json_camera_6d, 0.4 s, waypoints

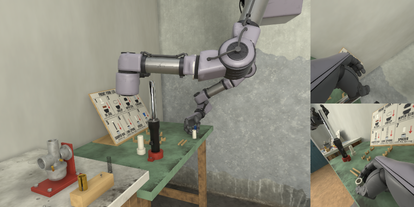R 209 151 1227, 6 71 -70, -100 7 -2, 17, tips 15 29 125, 22 62 126, 5 61 126, -11 40 66, -27 38 60. L -50 -119 910, 61 -18 77, 79 8 -61, 34, tips 15 -22 124, 23 -71 125, 5 -71 125, -11 -40 66, -27 -37 59. Base. Camera 415, -6 -98 -18
{"right": {"position": [0.209, 0.151, 1.227], "rotation": [-0.035, -0.704, -0.710, -0.998, 0.066, -0.016], "gripper": 0.017, "thumb": [0.015, 0.029, 0.125], "index": [0.022, 0.062, 0.126], "middle": [0.005, 0.061, 0.126], "ring": [-0.011, 0.040, 0.066], "little": [-0.027, 0.038, 0.060]}, "left": {"position": [-0.050, -0.119, 0.910], "rotation": [-0.053, -0.980, -0.191, 0.790, 0.076, -0.609], "gripper": 0.034, "thumb": [0.015, -0.022, 0.124], "index": [0.023, -0.071, 0.125], "middle": [0.005, -0.071, 0.125], "ring": [-0.011, -0.040, 0.066], "little": [-0.027, -0.037, 0.059]}, "base": [0.000, 0.000, 0.000]}

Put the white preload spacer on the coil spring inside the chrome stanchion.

{"right": {"position": [0.207, 0.132, 1.224], "rotation": [-0.035, -0.704, -0.710, -0.998, 0.066, -0.016], "gripper": 0.000, "thumb": [0.016, 0.044, 0.121], "index": [0.022, 0.057, 0.124], "middle": [0.005, 0.054, 0.123], "ring": [-0.011, 0.040, 0.060], "little": [-0.027, 0.038, 0.056]}, "left": {"position": [-0.050, -0.119, 0.910], "rotation": [-0.053, -0.980, -0.191, 0.790, 0.076, -0.609], "gripper": 0.035, "thumb": [0.015, -0.022, 0.124], "index": [0.023, -0.071, 0.125], "middle": [0.005, -0.072, 0.126], "ring": [-0.012, -0.040, 0.066], "little": [-0.027, -0.038, 0.059]}, "base": [0.000, 0.000, 0.000]}
